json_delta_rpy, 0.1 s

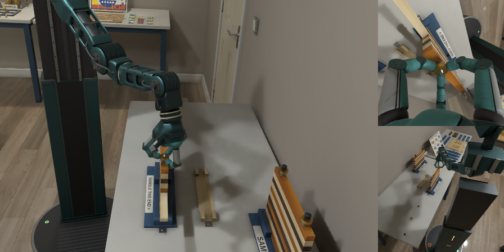R 569 272 225, -25 -8 -96, -92 -28 26, 23, tips 0 -20 135, 17 10 136, -16 9 136. Base. Camera 1446 61 864, -82 27 -50, 27 96 6

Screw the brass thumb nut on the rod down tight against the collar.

{"arm": {"position": {"x": -0.7, "y": 0.1, "z": -0.3}, "rotation": {"roll": 0.0, "pitch": 0.0, "yaw": -6.5}, "grip": 0.05}}
